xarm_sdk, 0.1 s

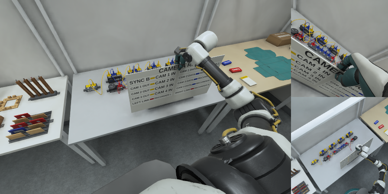R 485 -487 1102, 3 -1 -100, 98 -20 3, 0, tips 15 41 124, 24 52 125, 7 52 124, -10 43 56, -22 42 51. Base. Head -29 50. Camera 61 -44 1542, 57 -31 -77, -48 -88 0
arm.set_servo_cartesian([485.3, -487.4, 1102.3, 178.1, 0.1, 78.3])
arm.set_gripper_position(0)
arm.move_thumb(15.0, 40.6, 123.9)
arm.move_index(23.6, 51.9, 125.0)
arm.move_middle(6.7, 52.4, 124.4)
arm.move_ring(-10.1, 43.1, 55.6)
arm.move_little(-21.9, 41.8, 51.2)
base.move(0.0, 0.0, 0.0)
head.move(-28.6, 49.7)

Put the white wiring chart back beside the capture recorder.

arm.set_servo_cartesian([484.8, -486.9, 1094.4, 178.1, 0.1, 78.3])
arm.move_thumb(18.2, 76.7, 103.8)
arm.move_index(18.3, 32.5, 114.9)
arm.move_middle(4.8, 35.2, 113.5)
arm.move_ring(-10.2, 43.4, 55.3)
arm.move_little(-21.4, 41.5, 51.4)
